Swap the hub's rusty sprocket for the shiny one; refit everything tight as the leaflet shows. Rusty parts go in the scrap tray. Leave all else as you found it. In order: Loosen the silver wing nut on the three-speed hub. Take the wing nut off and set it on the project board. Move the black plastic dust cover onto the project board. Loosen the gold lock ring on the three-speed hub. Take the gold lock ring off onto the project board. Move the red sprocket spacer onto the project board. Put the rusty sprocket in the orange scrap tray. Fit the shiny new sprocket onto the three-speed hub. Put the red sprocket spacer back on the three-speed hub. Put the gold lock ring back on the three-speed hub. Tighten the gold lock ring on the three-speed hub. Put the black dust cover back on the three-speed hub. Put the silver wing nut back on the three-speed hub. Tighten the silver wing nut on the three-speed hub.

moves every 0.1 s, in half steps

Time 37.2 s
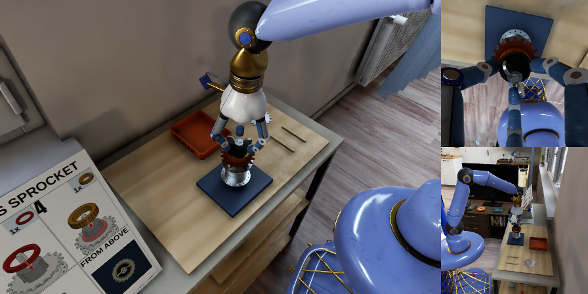C549 R514615357500600499591500542042t500471646i526515647m476514647e584523330

R500500500501496501500t500505500i496498500m505497500
R500498500501494501500t500505500i496498500m505497500
R500498500500492500500t500505500i496498500m505497500
R500500500500492500500t500504500i496497500m505497499
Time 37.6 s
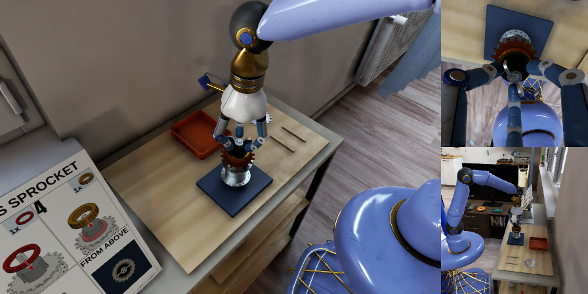C549 R514615357500600500589500546030t500478646i522513647m481511647e585523330

R500500500500488500500t500505500i496497500m505497499
R500500500500478500500t500505500i496497500m505497500
R500500503500446500500t500505500i496498500m505498500
R499500501500414500500t500505500i495498500m506498499
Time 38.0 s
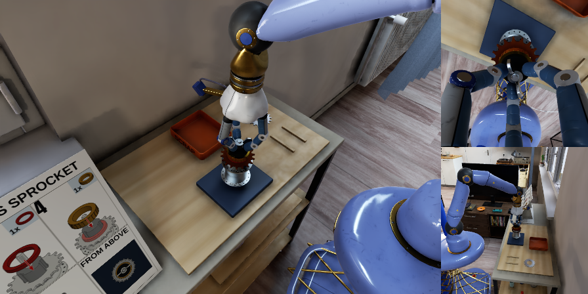C549 R514615357500600500571500571020t500483647i517510647m483507648e585523331

R500498500501402501500t500505500i495498500m508498499
R500498500501398501500t500499500i495497500m508498499
R500500503500398500500i500499500m508498499
R500500503500398500500m509498498
